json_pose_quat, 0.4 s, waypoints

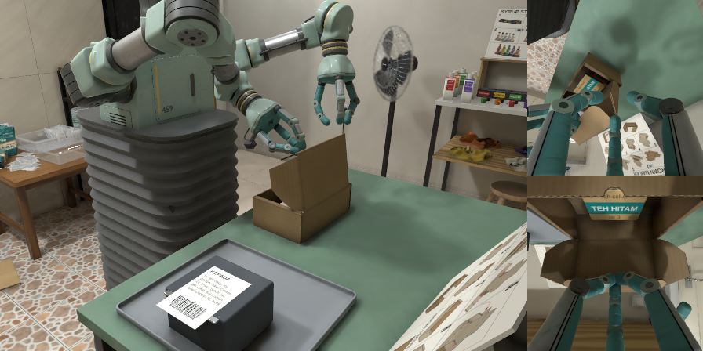R 486 3 167, 87 -5 -49, 29 85 44, 1, tips 0 -7 146, 7 3 146, -9 5 147. L 507 147 209, 24 -22 -95, 41 91 -10, 40, tips 0 28 147, 24 -14 147, -24 -14 146. Base. Camera 949 -736 454, -56 74 -38, 80 60 1
{"right": {"position": [0.486, 0.003, 0.167], "rotation": [0.491, 0.246, 0.827, 0.118], "gripper": 0.001, "thumb": [0.000, -0.007, 0.146], "index": [0.007, 0.003, 0.146], "middle": [-0.009, 0.005, 0.147]}, "left": {"position": [0.507, 0.147, 0.209], "rotation": [0.139, 0.200, 0.966, -0.083], "gripper": 0.040, "thumb": [0.000, 0.028, 0.147], "index": [0.024, -0.014, 0.147], "middle": [-0.024, -0.014, 0.146]}, "base": [0.000, 0.000, 0.000]}

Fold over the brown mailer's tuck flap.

{"right": {"position": [0.476, 0.003, 0.202], "rotation": [0.425, 0.254, 0.863, 0.098], "gripper": 0.046, "thumb": [0.000, -0.033, 0.147], "index": [0.030, 0.017, 0.147], "middle": [-0.030, 0.017, 0.147]}, "left": {"rotation": [0.140, 0.199, 0.966, -0.083], "gripper": 0.058, "thumb": [0.000, 0.036, 0.147], "index": [0.032, -0.018, 0.147], "middle": [-0.032, -0.018, 0.146]}}
